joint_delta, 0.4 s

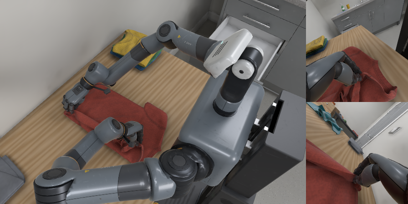R joints 74 35 -106 70 18 16 54, 649 53 819, 25 28 -93, 21 92 33, 0, tips 14 39 124, 24 52 125, 6 52 127, -13 47 121. L joints 86 62 -118 118 -54 27 128, 306 44 832, -24 9 -97, 4 100 8, 0, tips 16 -38 124, 24 -52 125, 6 -49 124, -13 -47 121. Torso joints 635. Base. Camera 60 453 1864, 23 -50 -83, -88 -48 4

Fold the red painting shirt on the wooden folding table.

R511496496502502496509500t509544475i498475487m500483490r500501499 L513566505529510541475500t507458476i498526486m500513493r499499500 B500500500
